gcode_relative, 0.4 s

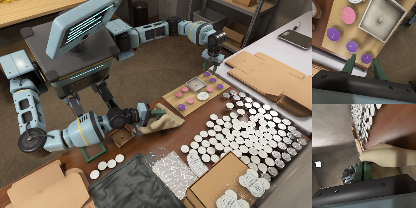R 569 176 106, 29 92 -25, -8 -24 -97, 3. L 455 608 55, -1 0 -100, -96 -29 1, 46. Base. Camera 988 -159 789, -53 38 -76, 60 80 -2

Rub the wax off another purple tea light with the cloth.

T1 G91 G1 X0.0 Y0.0 Z0.0 A0.0 B0.0 C0.0 S4.0
T2 G91 G1 X-11.3 Y1.1 Z-4.3 A0.1 B0.0 C-5.9 S46.3
